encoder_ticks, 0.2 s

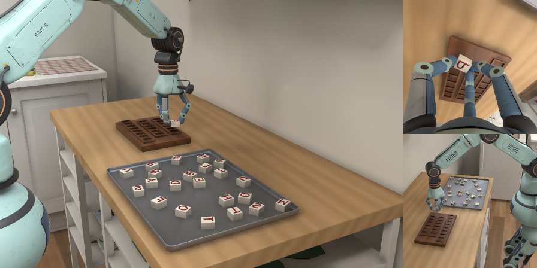R joints -27 44 78 -3 55 -141, 525 273 955, -1 -1 -100, -98 17 1, 21, tips 0 -36 147, 8 5 147, -9 5 147. Torso joints 310. Base. Camera 1 -952 1377, 43 84 -33, 89 -46 -1
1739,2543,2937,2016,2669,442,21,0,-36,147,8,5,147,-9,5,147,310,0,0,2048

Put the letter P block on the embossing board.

1722,2574,2881,2014,2689,367,6,0,-30,146,6,1,145,-6,1,146,310,0,0,2048
